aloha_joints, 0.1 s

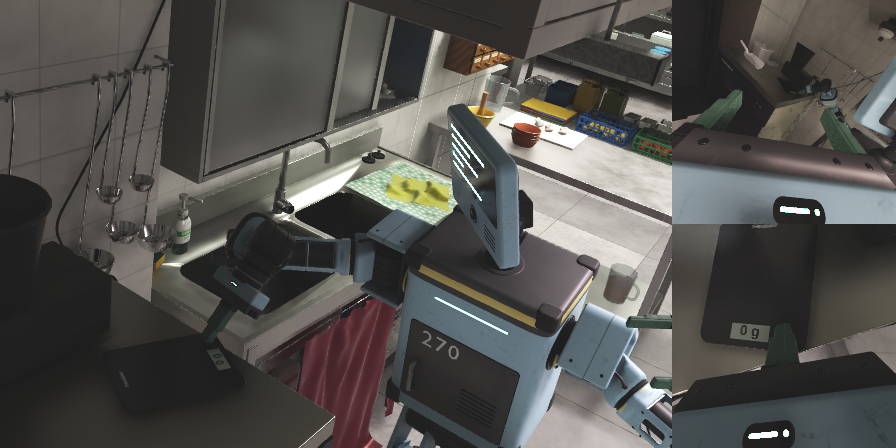R joints 90 55 -49 108 -119 100 48, 531 -343 34, 63 -9 -77, -15 -99 0, 0. L joints 46 70 39 121 -58 75 20, 274 346 257, 63 -77 -7, -74 -63 26, 110. Torso joints 507. Camera 1466 417 936, -77 -44 -46, -56 81 17
[0.806, 1.215, 0.674, 2.114, -1.005, 1.316, 0.348, 1.00, 1.577, 0.956, -0.853, 1.893, -2.077, 1.745, 0.845, 0.00, 0.507]

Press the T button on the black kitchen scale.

[0.807, 1.217, 0.674, 2.114, -1.004, 1.315, 0.349, 1.00, 1.581, 0.954, -0.852, 1.892, -2.073, 1.750, 0.844, 0.00, 0.507]
